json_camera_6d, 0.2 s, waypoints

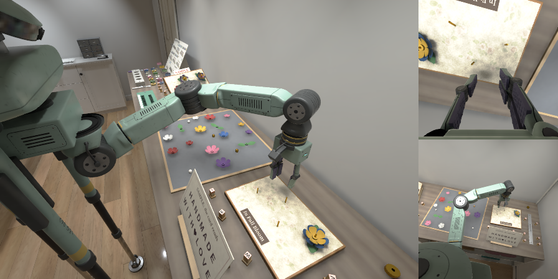R 235 120 609, 5 81 58, -57 -45 68, 46. Base. Camera 1406, -4 -81 -58
{"arm": {"position": [0.235, 0.120, 0.609], "rotation": [-0.818, 0.363, -0.446, -0.574, -0.452, 0.683], "gripper": 0.046}, "base": [0.000, 0.000, 0.000]}

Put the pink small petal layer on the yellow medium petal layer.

{"arm": {"position": [0.221, 0.087, 0.655], "rotation": [-0.809, 0.366, -0.459, -0.586, -0.453, 0.672], "gripper": 0.046}, "base": [0.000, 0.000, 0.000]}
